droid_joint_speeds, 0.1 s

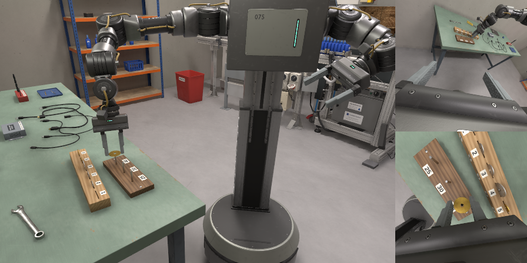R joints 81 73 -103 92 -54 -2 -96, 489 -532 925, 23 11 -97, 42 -91 0, 39. L joints 53 48 -41 133 -60 1 -78, 437 103 1143, 17 -85 -50, -90 -34 27, 110. Torso joints 828. Camera 1251 -149 1375, -90 -12 -42, -13 99 0

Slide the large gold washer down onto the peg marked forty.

[-0.04, -0.02, -0.01, -0.04, 0.05, 0.00, -0.02, 0.70, 0.00, 0.00, 0.00, 0.00, 0.00, 0.00, 0.00, 0.00, 0.000]
